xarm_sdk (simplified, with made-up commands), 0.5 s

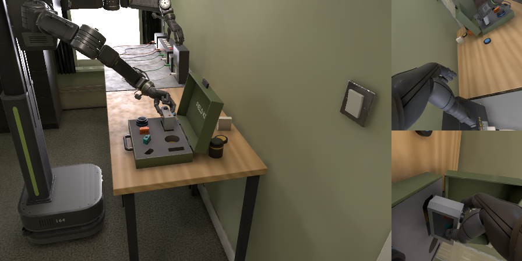R 541 -430 897, 8 -81 -58, 100 8 1, 28, tips 12 19 104, 20 60 105, 6 60 105, -9 36 47, -19 35 42. L 686 133 1049, 0 0 -100, -39 92 0, 81, tips 13 10 103, 18 -89 104, 3 -90 105, -11 -90 102, -24 -88 86. Base. Camera 324 -1604 1485, 25 84 -49, 96 -26 4
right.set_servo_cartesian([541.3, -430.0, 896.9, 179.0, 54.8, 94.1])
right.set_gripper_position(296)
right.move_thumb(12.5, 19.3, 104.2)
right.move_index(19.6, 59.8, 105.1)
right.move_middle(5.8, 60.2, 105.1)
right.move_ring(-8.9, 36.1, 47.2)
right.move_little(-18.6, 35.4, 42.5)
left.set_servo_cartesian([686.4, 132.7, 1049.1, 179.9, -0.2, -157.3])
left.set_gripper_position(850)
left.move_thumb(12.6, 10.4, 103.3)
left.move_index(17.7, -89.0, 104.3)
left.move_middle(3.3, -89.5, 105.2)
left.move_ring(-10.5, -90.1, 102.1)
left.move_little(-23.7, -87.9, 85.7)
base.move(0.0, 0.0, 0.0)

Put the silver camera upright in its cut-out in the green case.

right.set_servo_cartesian([540.4, -429.9, 878.7, 178.7, 55.5, 93.7])
right.set_gripper_position(143)
right.move_thumb(14.0, 45.1, 95.3)
right.move_index(18.3, 45.1, 101.2)
right.move_middle(4.8, 47.3, 100.5)
right.move_ring(-9.1, 36.3, 47.2)
right.move_little(-18.3, 35.5, 42.4)
left.set_servo_cartesian([686.2, 132.6, 1049.1, 180.0, -0.2, -157.3])
base.move(0.0, -0.1, 0.0)
